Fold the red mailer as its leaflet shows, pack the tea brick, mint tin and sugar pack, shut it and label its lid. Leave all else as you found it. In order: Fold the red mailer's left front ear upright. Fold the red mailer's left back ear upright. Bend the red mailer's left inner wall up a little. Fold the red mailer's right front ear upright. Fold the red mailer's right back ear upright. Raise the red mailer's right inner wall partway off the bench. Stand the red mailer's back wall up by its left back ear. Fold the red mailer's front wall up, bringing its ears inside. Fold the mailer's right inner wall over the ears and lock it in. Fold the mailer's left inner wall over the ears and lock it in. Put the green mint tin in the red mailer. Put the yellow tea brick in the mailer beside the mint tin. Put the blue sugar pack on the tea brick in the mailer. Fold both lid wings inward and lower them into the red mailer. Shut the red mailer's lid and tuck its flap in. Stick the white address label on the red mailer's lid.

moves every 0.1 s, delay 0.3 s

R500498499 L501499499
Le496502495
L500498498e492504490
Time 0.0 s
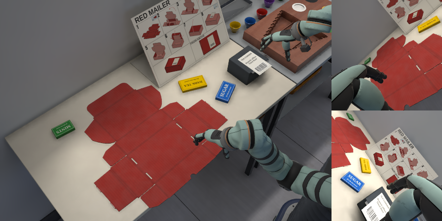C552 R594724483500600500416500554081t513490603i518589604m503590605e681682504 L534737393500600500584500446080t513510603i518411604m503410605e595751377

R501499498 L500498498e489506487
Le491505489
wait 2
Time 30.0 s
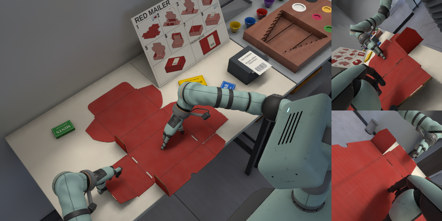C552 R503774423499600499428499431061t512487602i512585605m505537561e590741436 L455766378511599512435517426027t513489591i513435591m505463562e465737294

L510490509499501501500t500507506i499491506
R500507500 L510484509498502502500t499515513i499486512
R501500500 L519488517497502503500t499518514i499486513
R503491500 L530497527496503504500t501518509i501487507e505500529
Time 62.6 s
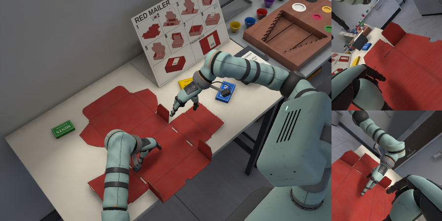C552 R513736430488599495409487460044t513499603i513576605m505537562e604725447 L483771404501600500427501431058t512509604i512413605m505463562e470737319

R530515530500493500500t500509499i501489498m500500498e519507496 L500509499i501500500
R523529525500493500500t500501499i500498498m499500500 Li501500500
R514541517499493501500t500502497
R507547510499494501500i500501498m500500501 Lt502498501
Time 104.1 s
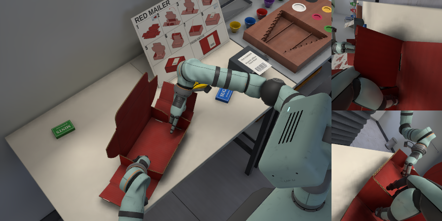C552 R507766439492600504455500411024t512528605i517587605m504542606e587728442 L471773396449579534441497419000t515471605i517461604m503462603e476752293

R512499486500509500500t504522490i500485502m501490494
R512500485499509500500i500489501m502489494 L496510499503502504500
R511500484499509500500m503488493 L496510499503505504500
R509499485500509500500 L496510499503506504500
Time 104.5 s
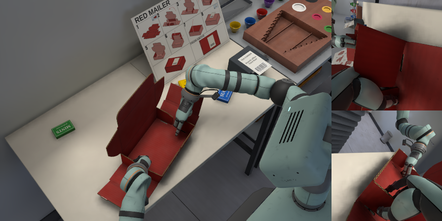C552 R512766434492600506444500417015t511532604i517576608m502543606e596731443 L471773396449579534441497419000t514471605i517461604m502462603e476752293

R507499487500508499500 L496509499503507504500
R505500490499506499500t504518492m501487493 L496510500503507504500
R503500493499504500500 L496510500503506504500
R501499495 L497510499505504506500
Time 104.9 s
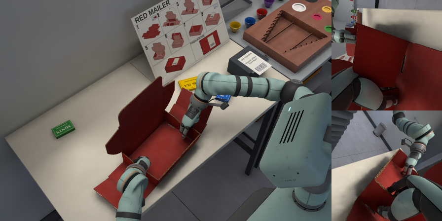C552 R517766428493600506434500425010t513533603i517568608m505543606e604732444 L471773396452579538435497424000t514471605i517461604m502461603e474751292

L498510499508501508500
L498511499508500508500
hold
hold
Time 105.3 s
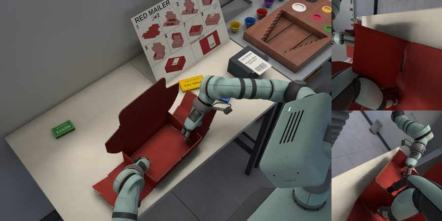C552 R519766425493600506430499428011t512532604i517568608m501543606e607733444 L471773396454577543429497429000t515471605i518461604m502461603e472748291

hold
L497512500
R498499500t502510497m502493497
R498498501t501500500m500499500
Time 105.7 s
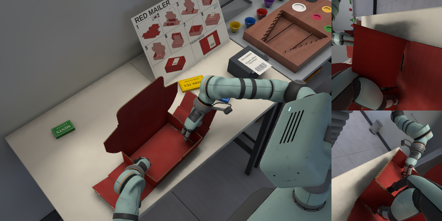C552 R519766425493600506430499428011t512532604i517568608m501543606e607733444 L471773396453577544429497429000t515471605i518461604m502461603e473749290

R497497502500499500500t500501500i500498500
R497497503501498500500i500497499
R498497503501498499500i500496498
R498497503500498499500i500496498
R498497502i500496499
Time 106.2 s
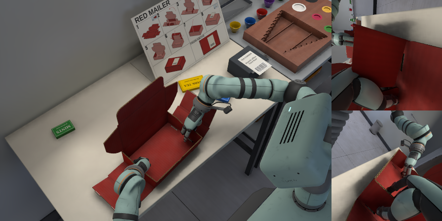C552 R519766425493600506431499428013t512530604i517568608m501543606e607733445 L471773395453577544429497429000t515471605i518461604m502461603e473749290

Rt499503499i500496499
Ri500496499
Rt501500500i500494500m502496499
Rt500499500i500494500
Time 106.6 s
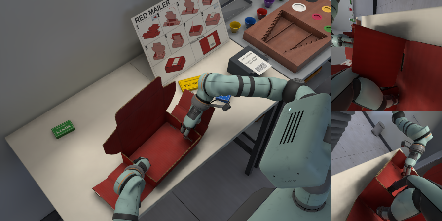C552 R518765426494600506433500426010t512531604i517563606m501543606e606732445 L471773395453576544429497429000t515471605i518461604m502462603e473749290

Ri500494500m502496499
Ri500493500
Rt500501500i500494500
Rt500501500i500494500
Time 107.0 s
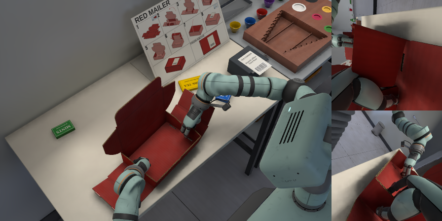C552 R518765426494600506433500426007t513529605i517556606m502542607e606732445 L471773395453576544429497429000t515471605i518461604m502462603e473749290

Ri500493500
Ri500493500
Rt500507498i500494498m501496498
Rt502520492i499489494m501491495
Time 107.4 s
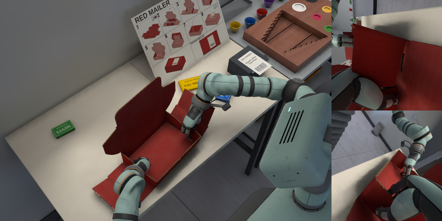C552 R518765426494600506433500426004t513528605i517549606m503541606e606732445 L471773395453576544429497429000t515471605i518461604m502462603e473749290

Rt504531485i499483489m502487492
Rt504533482i499483488m502486491
hold
Ri499484490
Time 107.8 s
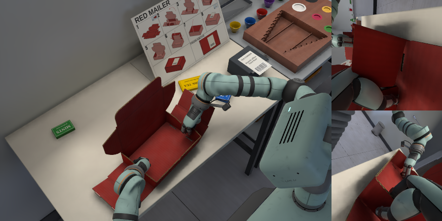C552 R518765426494600506433500426000t513530604i517542605m503540606e606732445 L471773395453576544429497429000t515471605i518461604m502462603e473749290

Rm502485491
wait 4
R499500500500500500500
hold
hold
hold
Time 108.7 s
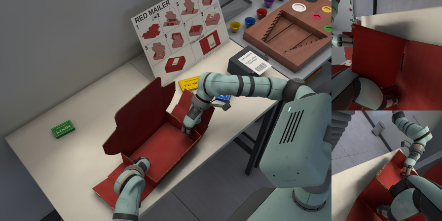C552 R518765427494600506433500426000t514532604i518541604m503540606e606732445 L471773396453576544429497429000t515470605i518461605m502462603e473749290

R498501500 L497511501500497502500e509510501
R497502501 L497510501496495498500e506507507
R496503502t503531483i498484491m502484490 L497509501498496499500
R496503502
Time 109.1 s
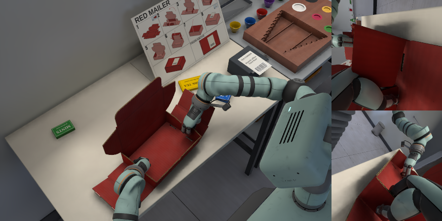C552 R518765427493600506433500426000t514532604i518541604m503540606e606732445 L471773395453577543430496429000t515470605i518461604m502462603e473749290

R496503502 L498509500
R497503501 L498509500501500502500
L499510499504500505500
Ri498486492m502484489 L500510499506501509500
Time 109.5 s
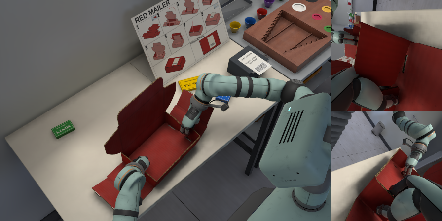C552 R517767427493600506433500426000t514531604i518541604m503540606e605733444 L471773396453580537433495426000t515471605i517462604m503462603e473749293

L499510499504501507500
R499501500 L498511499
L497511499504500504500
hold
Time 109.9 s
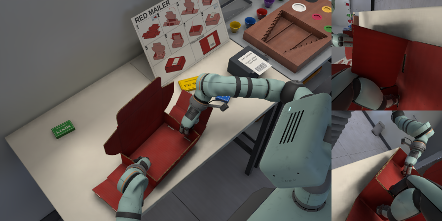C552 R517767428493600506433500426000t514531604i518541604m503540606e604733444 L471773396449576540433493426000t516470605i518460605m503462603e474750292

hold
R499500500t502525488i499489494m502488492
R499499500t500509497i499496498m501496498
R499498500t500499500i501500500m500501500
R499495500500501501500t500499500i502501500
R500482500498506504500t500498500i501502500m500501500
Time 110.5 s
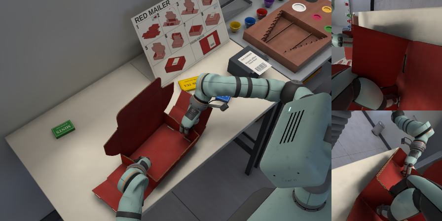C552 R517767428493600506433500426000t513531604i516541604m503540606e604733444 L471773396449576540433493426000t516470605i518460605m503462603e474750292

R500468500496511508500t500498500i501502500m500502500
R499465496496512510500t500495500i501506501m500508500
R498470490496513510500t500494500i500507501m500513499e514503499
R495482480496513510500t499497500i500506501m500509499
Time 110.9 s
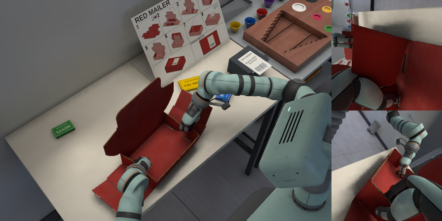C552 R517762428489599505429495430002t514528604i517543604m503542606e606732445 L471773396449576540433493426000t516470605i517460605m503462603e474750292

R492493469496513510500t499501500i500504500
R491499463496512510500
R490501461496512511500i500502500
R490501461496513511500e494536476
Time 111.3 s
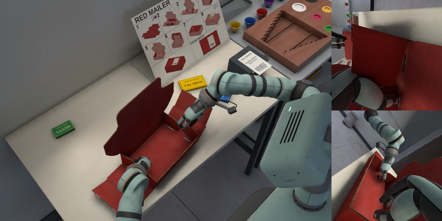C552 R515751422475597502418480446016t513523604i518550605m503553605e612733445 L471773396449576540433493426000t516470605i517460605m503462603e474750292

R490501461495513510500e491540469
R490501462496513510500e489541463
R490501462496513511500e489541456
R490502463496513511500e490540449
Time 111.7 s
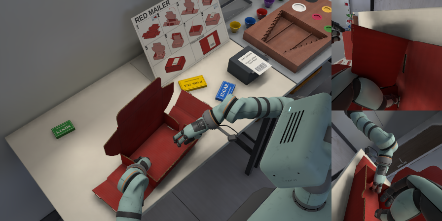C552 R511751404460592502414463465014t513526604i518552605m503553605e612745437 L471773396449576540433493426000t516470605i517460605m503462603e474750292

R490504466496513510500e493536444
R490508472497513510500
R491513478497513510500
R491517485496513511500e512516458
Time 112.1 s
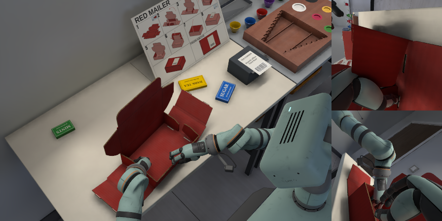C552 R507752388447584505416448485014t513526604i518552605m503553605e607763418 L471773396449576540433493426000t516470605i517460605m503462603e474750292

R491521489496513511500e513511466
R492522491497512510500e512509463
R492520493498511508500e509507461
R492511498499507505500
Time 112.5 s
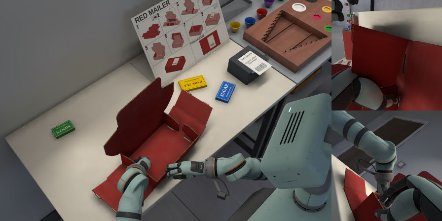C552 R503758379436576511424435505014t513526604i518552605m503553605e610774396 L471773396449576540433493426000t516470605i517460605m503462603e474750292

R492503504 L497511500503500504500
R493501506 L497510501499500500500
R494500506 L497509501496499496500
R495500506m500504502 L497509500497499496500
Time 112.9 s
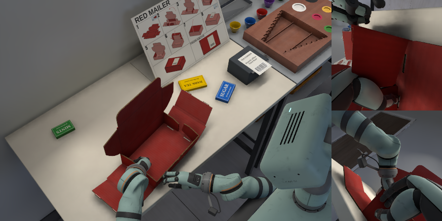C552 R500765377430569517433428517013t513526604i518552605m503551604e614777381 L471773396449576540433493426000t516470605i517460605m503462603e474750292

R496500505m500505502 L498509500500500500500
R497500504 L499510499503501504500
L499510499506501507500
Rm500504501 L499510499507500508500
